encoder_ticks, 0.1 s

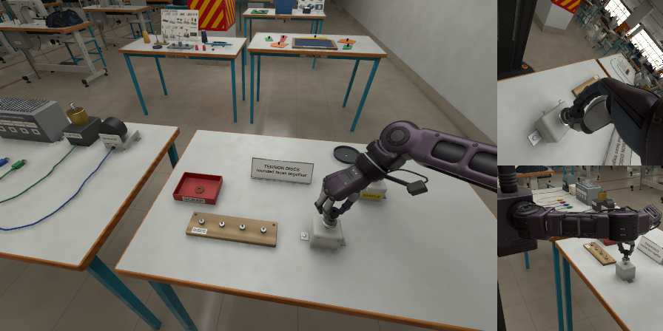R joints 98 52 -107 93 131 -68 -77, 459 -161 119, 0 0 -100, -27 96 0, 23, tips 13 21 104, 20 56 105, 5 57 105, -8 34 55, -18 33 50. Torso joints 630. Base. Camera 136 5 538, 74 7 -67, 9 -100 0
3166,2644,831,3103,3542,1278,1168,23,13,21,104,20,56,105,5,57,105,-8,34,55,-18,33,50,630,0,0,2048

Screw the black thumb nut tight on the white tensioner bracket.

3229,2718,755,3239,3432,1490,1492,21,13,19,104,20,53,105,5,54,105,-8,34,55,-18,32,50,631,0,0,2048
